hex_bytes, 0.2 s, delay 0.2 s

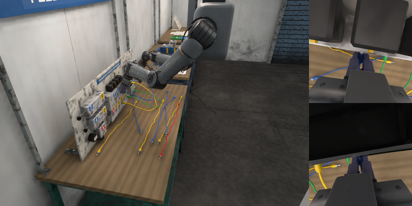R -163 694 1686, -40 91 9, 22 0 97, 14. L -240 673 1362, -36 93 9, 22 -1 97, 14. Base. Camera 871, -1 49 87, 100 2 0

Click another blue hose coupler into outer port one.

800800800800800800B98800800800800800800B817FC7FF7FF
